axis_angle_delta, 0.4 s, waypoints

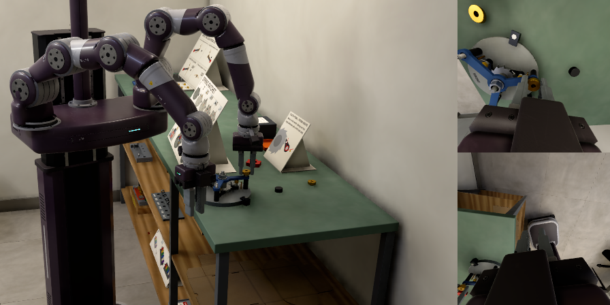R 513 51 117, 1 0 -100, -1 -100 0, 21. L 293 400 78, 1 1 -100, 60 80 1, 25. Base. Camera 1616 -701 756, -74 58 -34, 60 80 4

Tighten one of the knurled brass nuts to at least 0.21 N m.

right position: 0.0 0.0 0.0
left position: 0.2 -0.1 0.1; rotation: 0.01 0.00 -1.00 55.2; gripper: 1.5
base: 0.0 0.0 0.0
